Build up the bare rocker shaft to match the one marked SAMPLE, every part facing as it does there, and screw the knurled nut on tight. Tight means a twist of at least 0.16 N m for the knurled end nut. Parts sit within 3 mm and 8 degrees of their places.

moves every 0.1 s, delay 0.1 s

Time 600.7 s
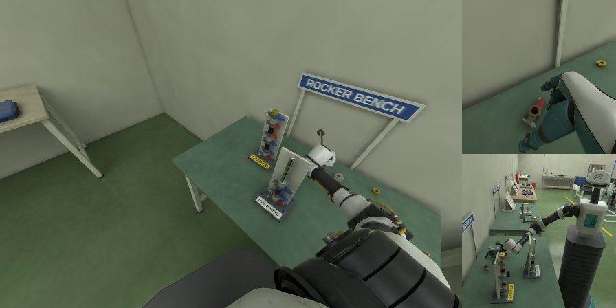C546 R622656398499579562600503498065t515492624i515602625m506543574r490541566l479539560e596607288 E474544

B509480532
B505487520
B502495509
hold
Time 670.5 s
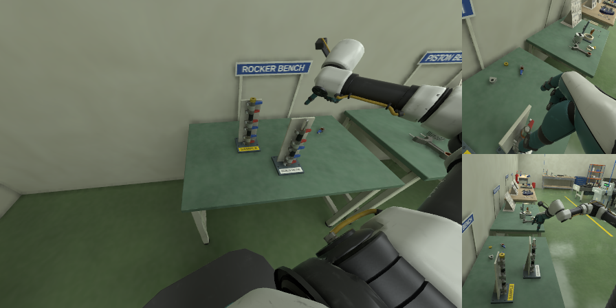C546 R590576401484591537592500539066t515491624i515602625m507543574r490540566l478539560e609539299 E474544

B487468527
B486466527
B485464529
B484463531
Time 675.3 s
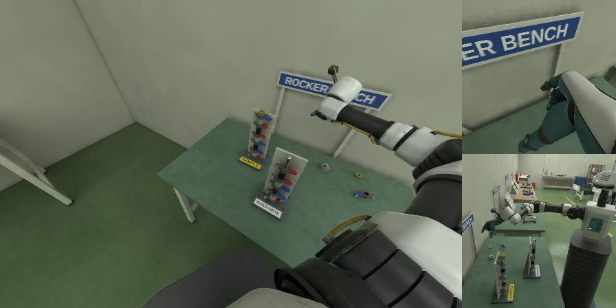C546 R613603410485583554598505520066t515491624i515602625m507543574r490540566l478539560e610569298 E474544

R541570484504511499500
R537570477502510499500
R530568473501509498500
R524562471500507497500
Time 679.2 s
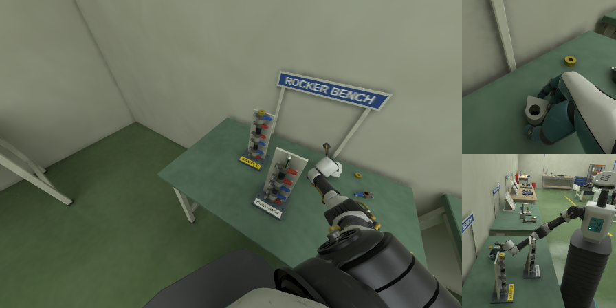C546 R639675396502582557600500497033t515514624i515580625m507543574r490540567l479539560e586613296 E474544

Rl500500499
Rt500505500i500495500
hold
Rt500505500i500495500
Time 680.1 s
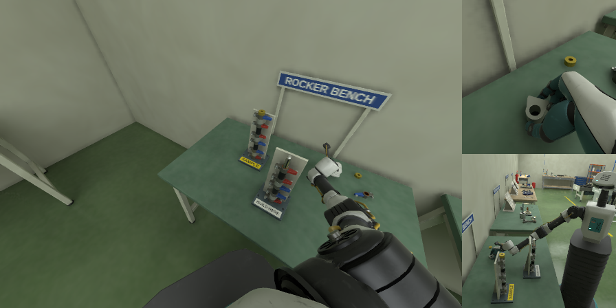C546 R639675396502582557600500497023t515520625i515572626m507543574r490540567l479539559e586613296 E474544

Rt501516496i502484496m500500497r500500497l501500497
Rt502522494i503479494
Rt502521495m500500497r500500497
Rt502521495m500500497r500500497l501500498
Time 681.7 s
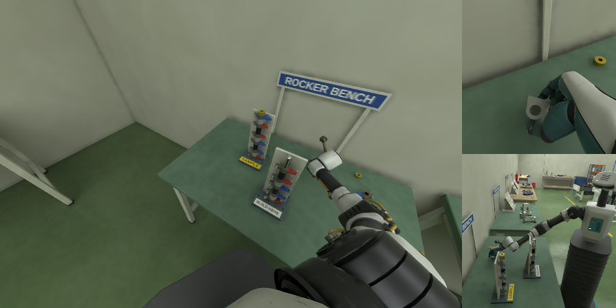C546 R621669403473581551595513530021t515522624i515571625m507544563r490541557l478541551e593609292 E474544

R442493520509474510500
R444490518511476509500
R451488515511480508500
R460487512510485506500
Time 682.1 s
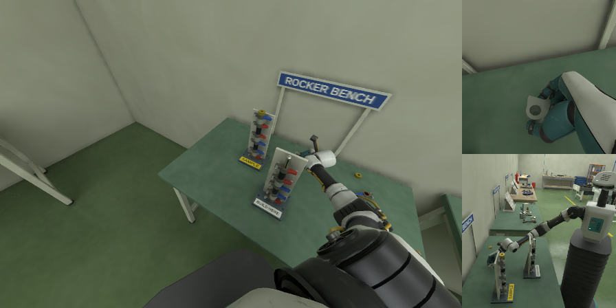C546 R597666411444569546576519563021t515522624i515571625m507545562r490543556l478542551e591610294 E474544

R472489507507491504500
R482492504505494503500
R491495500
hold
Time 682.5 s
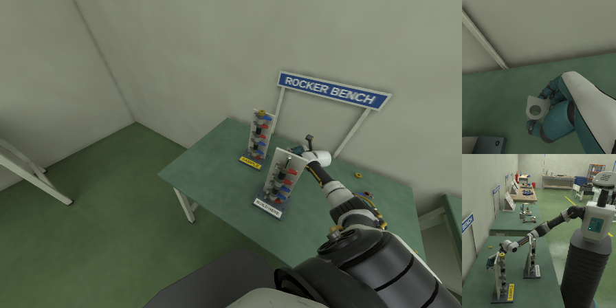C546 R587663414435562544566517573021t515522624i515571625m507545562r490543556l478542551e589610296 E474544

hold
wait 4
R498498498
hold
hold
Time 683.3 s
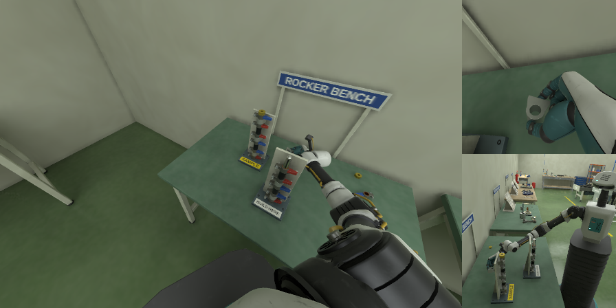C546 R587663414435562544566517573021t515522624i515571625m507545562r490543556l478542551e589610296 E474544

hold
B498501497
B491506487
B481513472
B472521457
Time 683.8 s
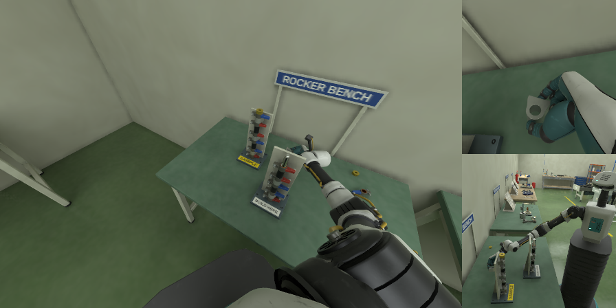C547 R586664413435562544566517573021t515522624i515571625m507545562r490543556l478542551e589610292 E474544

B463528444
B458532436
B454536429
B453537426
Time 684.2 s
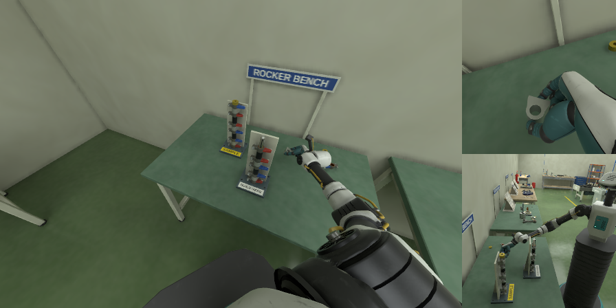C546 R586663414435562544566517574021t515522624i515571625m507545562r490543556l478542551e589610295 E474544

B453537426
B455535429
B459532437
B465526447
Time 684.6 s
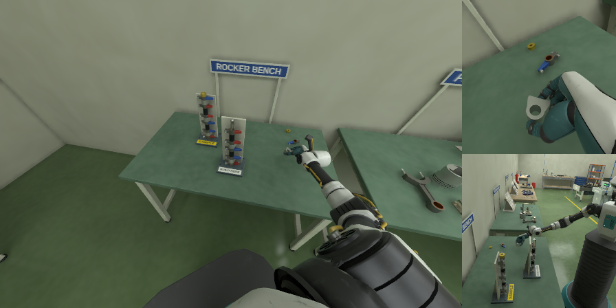C546 R586663414435561544566517573021t515522624i515571625m507545562r490543556l478542551e589610296 E474544

B474520459
B483513473
B492505489
hold
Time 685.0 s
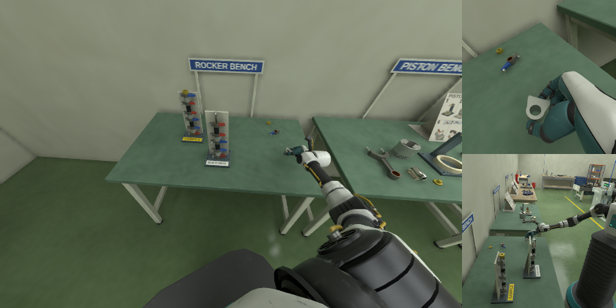C546 R586662415435561544566517573021t515522624i515571625m507545562r490543556l478542551e589611299 E474544

hold
R500498499
hold
hold
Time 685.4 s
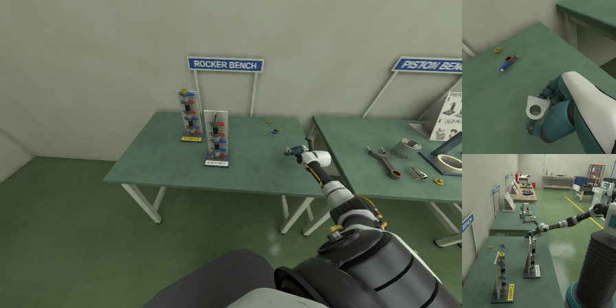C546 R586663414435562544566517573021t515522624i515571625m507545562r490543556l478542551e589610295 E474544

hold
hold
hold
hold
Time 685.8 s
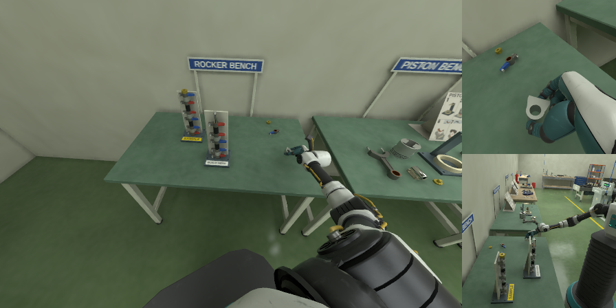C546 R587663414435562544566517573021t515522624i515571625m507545562r490543556l478542551e589610296 E474544

hold
R492498498500497498500
R484499497500493496500
R473501496500487493500
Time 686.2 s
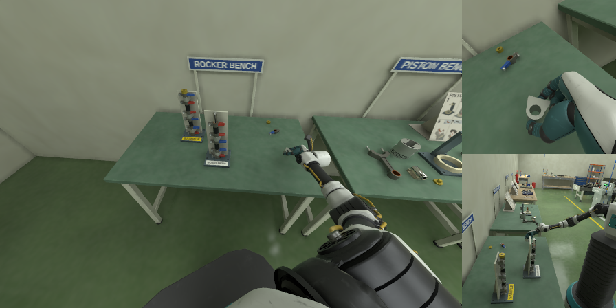C546 R584663414434563541563515576021t515522624i515571625m507545562r490543556l478542551e589611296 E474544

R464503495501482491500
R455503493501478489500
R450504492501476488500
R452503491501475488500
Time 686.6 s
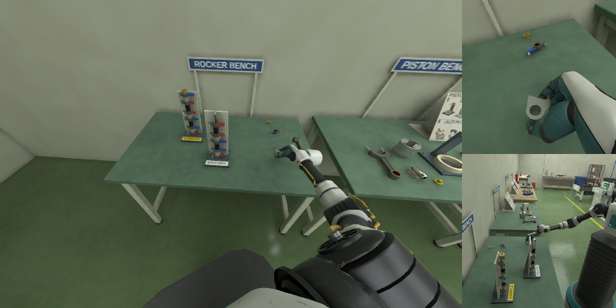C546 R569666411435571526543508590021t515522624i515571625m507545562r490543556l478542551e586613296 E474544

R457502492502477490500
R465501492502481492500
R470502493501484493500
R479503495501488495500
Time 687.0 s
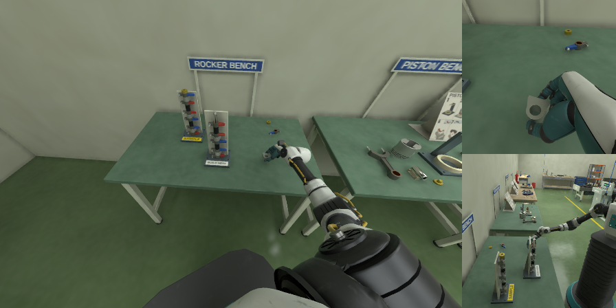C546 R553668407440580508515501599021t515522624i515571625m507545562r490543556l478542551e580616299 E474544

R485505496501492497500
R493508497
R497511498
R500511499500500500500
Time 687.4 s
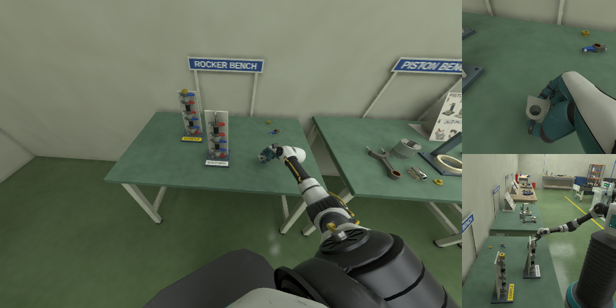C546 R548672406443582503505500600021t515522624i515571625m507545562r490543556l478542551e576617300 E474544

R500509499
R499504499
hold
hold
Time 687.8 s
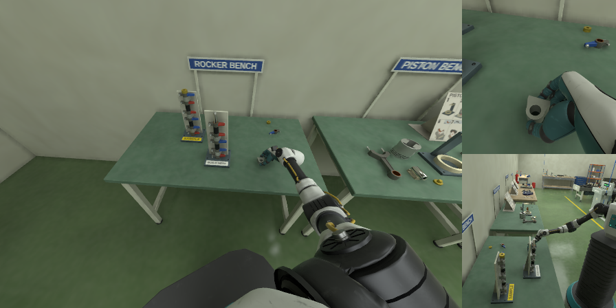C546 R548675406443582503505500600021t515522624i515571625m507545562r490543556l478542551e573618302 E474544

R500498498
hold
hold
R501498499
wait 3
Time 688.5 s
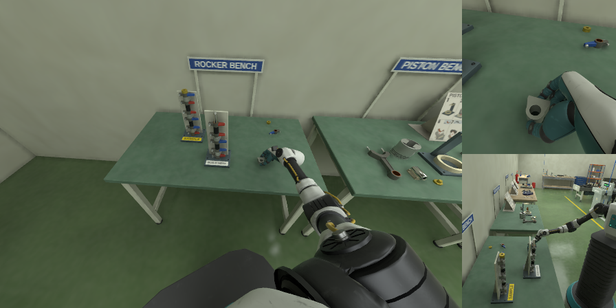C546 R548675406443582503505500600022t515521624i515572625m507545562r490543556l478542551e573617302 E474544

Rt500511498i501489498
Rt500501500i500499500
Rt500498500i500502500
Rt500496500i500504500
Rt500492500i500508500m500499503r500499502l500499501
Rm500498507r500497503l501497503
Rt500496500m500498507r500498506l500499504
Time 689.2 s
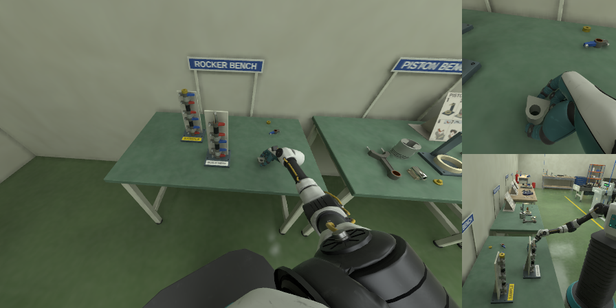C546 R548676406443582503505500600032t515514624i515579625m507544566r490542557l478541552e573617302 E474544

Rm500499507r500499504l500499503
Rm500501505l501499506
Rr500500502
Rr500500502
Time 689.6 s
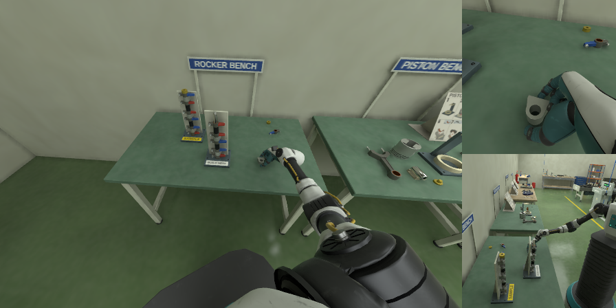C546 R548675406443582503505500600034t515513624i515580625m507544573r490540562l479539558e573617302 E474544

Rm500500501r500500502
Rr500500502
Rr500500502
Rr500500502
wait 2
R501490498
R503483498t500502500i500499500
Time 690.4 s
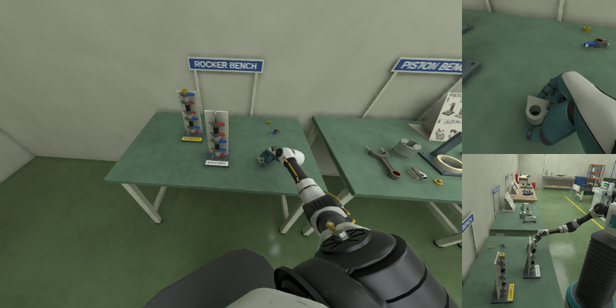C546 R548675406443582503505500600034t515513624i515580625m507544574r490540566l479539559e573617302 E474544

R504481499497504500500t500501500
R504484500494509500500
R503489501492516500500
R501495502491521500500
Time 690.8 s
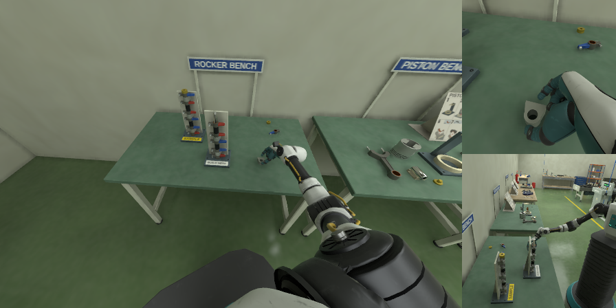C546 R550669407443582504514505599032t515514624i515580625m507544574r490540566l479539559e576617300 E474544

R499497502492524499500
R497495502495526498500
R495494500498528498500
R493493497501529498500
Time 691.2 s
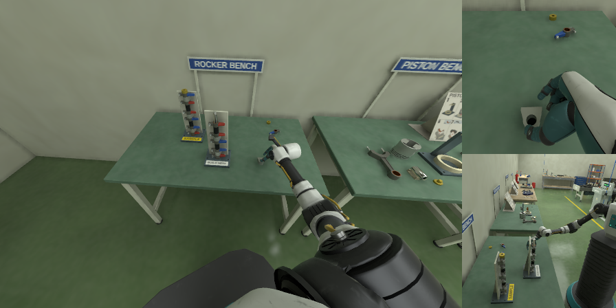C546 R550668408448584515547514587032t515514624i515579625m507544574r490540566l479539559e570622297 E474544

R493494493502530497500
R493495490503532496500
R494497488502534496500
R495498488502534496500
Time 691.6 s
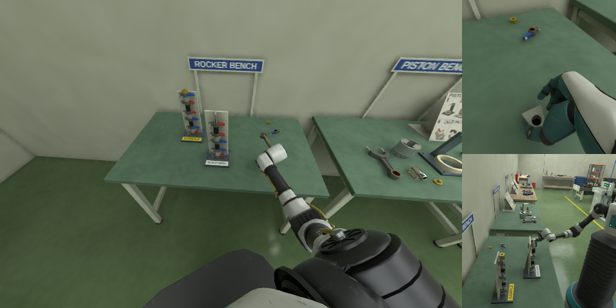C546 R549666407460585535577510564032t515514624i515579625m507544574r490540566l479539559e562627294 E474544

R495498489502534496500
R495496490503532496500
R494495491504528497500
R494495493504523497500
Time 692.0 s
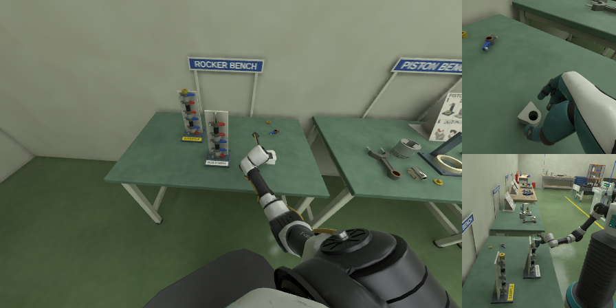C546 R549665403489584552599503516032t515514624i515579625m507544574r490540566l479539559e544630295 E474544

R495497495503516497500
R497499497503509498500
R498501498502504499500
hold
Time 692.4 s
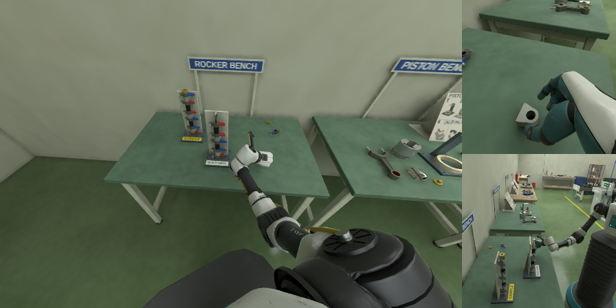C546 R548665402502582557600500496032t515514624i515579625m507544574r490540566l479539559e538629296 E474544

hold
R500498499
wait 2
R500498499
R501499499
hold
R500498499
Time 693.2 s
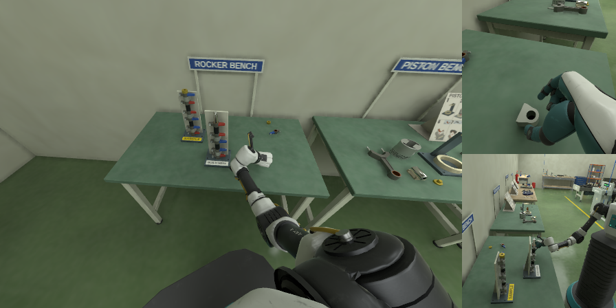C546 R548665402503582558600500496032t515514624i515579625m507544574r490540566l479539559e538629297 E474544

hold
hold
R500505501500501500500
R500512502
R500516503499501501500t500506500i501494500
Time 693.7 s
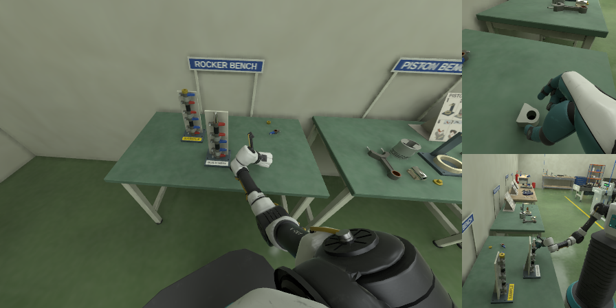C546 R548667402503582557600500495032t515514624i515579625m507544574r490540566l479539559e538628297 E474544

R500516504t500503500i500497500
R500514503t500508499i501492499m500500499r500500499
R500511501t500499500i500501500m499500500r500500501
R500505501
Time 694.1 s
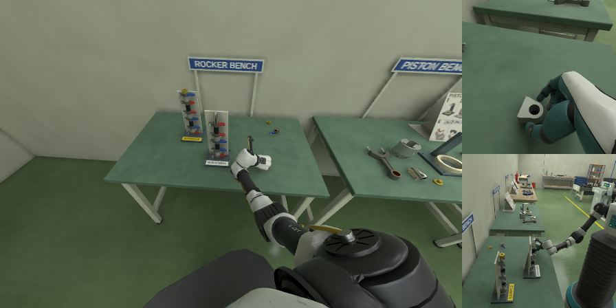C546 R548674404503582557600500494024t515520624i516573625m507544574r490540565l479539559e536627299 E474544

Rm500500501r500500501
hold
hold
Rt500506500i500496500
hold
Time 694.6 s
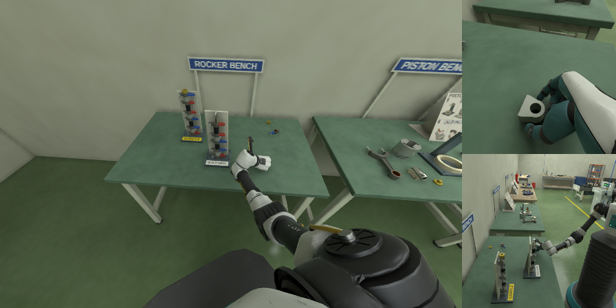C546 R548675404503582557600501494027t515518624i515576625m506544574r490540566l479539559e536626300 E474544

Ri500496500
Rt500504500i500496500
Rt500504500i500496500
Ri500496500
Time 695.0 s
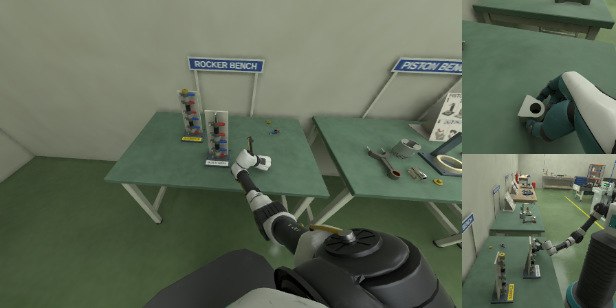C546 R548675404503582557600501494019t515523624i516571625m506544574r490540566l479539559e536626300 E474544

Rt500504500i500496500
Rt500504499r500500499
Rt501512497i501489497m500500497r500500497l500501498
Rt501519494i502482494l500500497
Rt502520494i503480494m500500497r500500497l501500497
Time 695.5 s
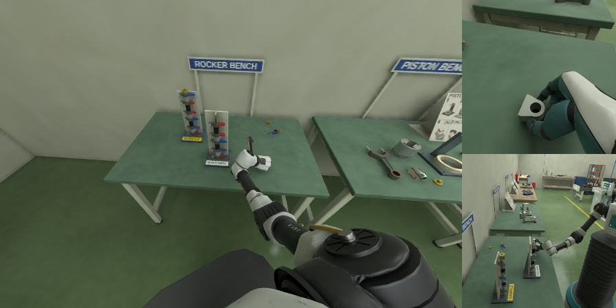C546 R548675404503582557600501494016t515526624i515569625m506544574r490540565l479539559e536626300 E474544

Rt502521494i503480494m500500497r500500497l501501498
Rm500500497r500500497l501501498
Rm500500497r500500497l500500498
Rm500500497r500500497l500500498
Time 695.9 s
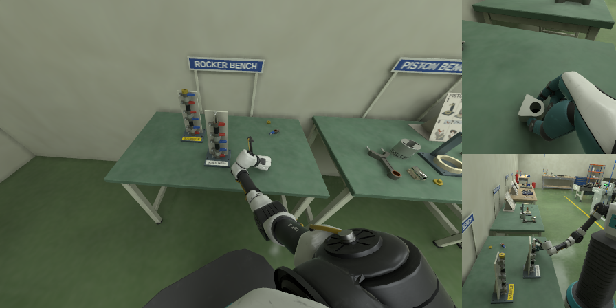C546 R548675404503582557600501494014t515527624i516568625m507544569r490540562l479540555e536626300 E474544

hold
R499496499m500500497r500501497l500501498
R499489499
R498480499m500500497l500501498
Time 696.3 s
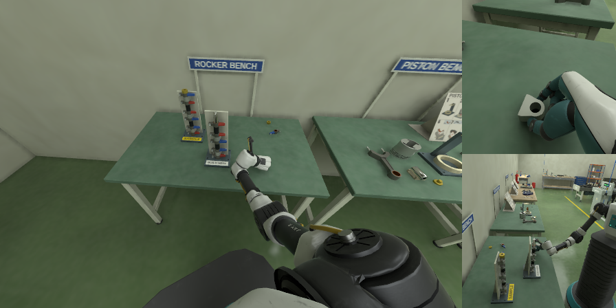C546 R548675404503582557600501494014t515527624i516568625m507544566r490541558l479540553e536626300 E474544

R490469501
R479460504500501500500m500501498r499501499l500501499
R469451508
R465446509501502500500
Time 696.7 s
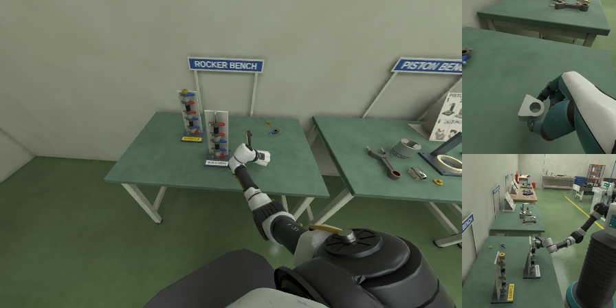C546 R542662406503582557600501494015t515527624i516568625m507544563r490542557l478541551e531624302 E474544

R465441509501503499500r500502499
R468439508501503499500
R471436507501503499500
R474437505501503499500
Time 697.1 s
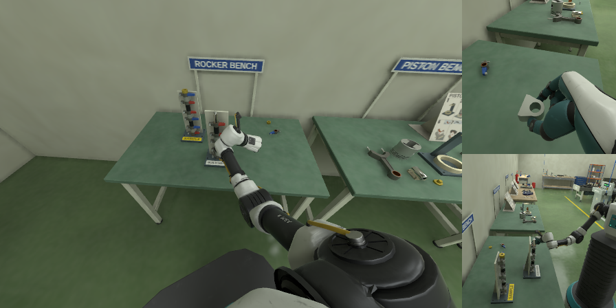C546 R529638409506582558600500490015t515527624i516568625m507545563r490543556l478542551e520615310 E474544

R475435504501503498500
R474436503501503498500
R473437502501503499500
R470439502501502499500
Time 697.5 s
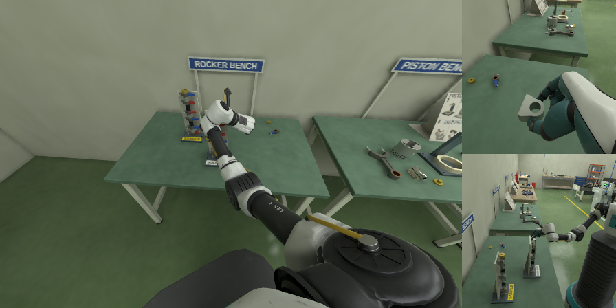C546 R518612411510581558599498486015t515527624i516568625m507545563r490543556l478542551e509601317 E474544

R463446501
R455453500500498500500
R452467499500496501500
R453480497499495502500
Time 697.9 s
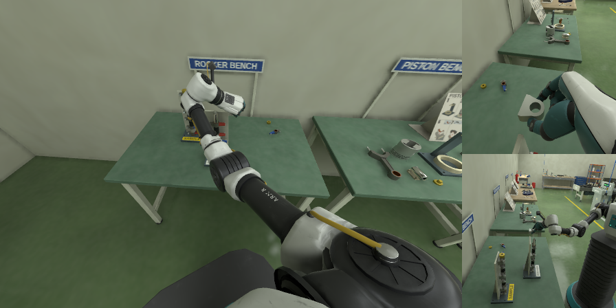C546 R502591412510581558599498486015t515527624i516568625m507545563r490543556l478542551e498584320 E474544

R459492496499495501500
R466499496499496501500
R476504496500497501500
R486505496500497501500
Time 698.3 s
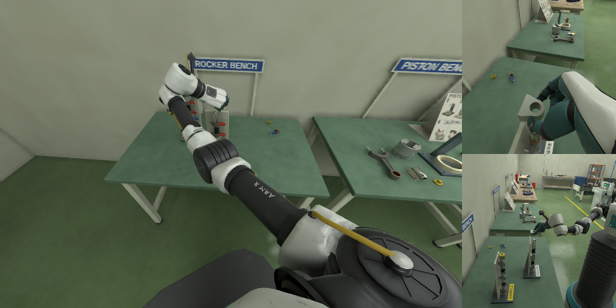C546 R488589411506582557600499492015t515527624i516568625m507545563r490543556l478542551e493578318 E474544

R493503497500498501500
hold
hold
hold
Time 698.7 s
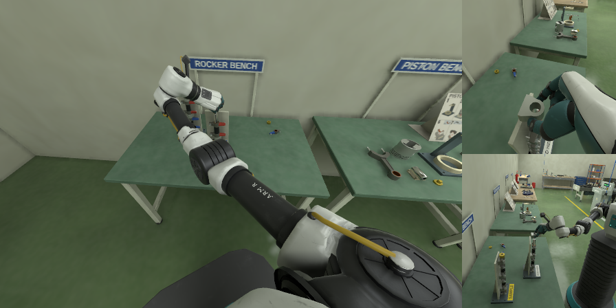C546 R484591411504582557600500494015t515527624i516568625m507545563r490543556l478542551e491578317 E474544

R500503498501501500500
R500508497502502501500
R500509497502502501500
R499505498
R499504499
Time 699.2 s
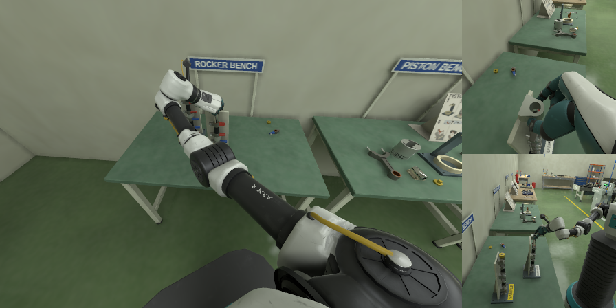C546 R484594410504581559600501492015t515527624i516568625m507545563r490543556l478542551e491580317 E474544

R500504498
R500504498
R500503498
R500502498
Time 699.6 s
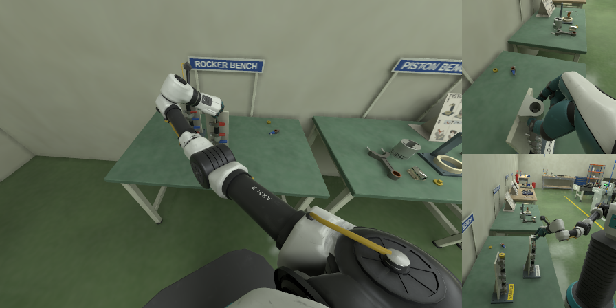C546 R484596410504581559600501492015t515527624i516568625m507545563r490543556l478542551e491581316 E474544

hold
hold
hold
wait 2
R499497498
